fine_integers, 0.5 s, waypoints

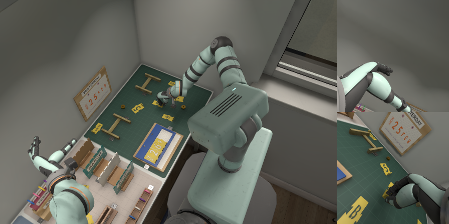R 445 -369 56, 0 0 -100, 100 1 0, 0, tips 13 33 104, 20 45 106, 6 44 105. L 452 201 587, 44 -85 -28, -89 -45 -1, 81, tips 13 10 103, 18 -89 104, 3 -89 105. Base. Camera 38 335 1196, 26 -49 -83, -88 -47 0
44506,-36891,5585,-22119,-22306,-54,0,1302,3286,10387,1979,4465,10554,583,4444,10480,45250,20139,58687,17969,-11123,13556,8060,1269,1029,10332,1783,-8900,10427,340,-8949,10526,0,0,0

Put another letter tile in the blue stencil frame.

34405,-24736,6575,-22094,-22235,-331,27,1366,4053,10096,1915,4148,10393,519,4139,10305,45192,20179,58685,17975,-11133,13558,8060,1267,1024,10334,1784,-8896,10429,340,-8945,10527,-3,-3,-3
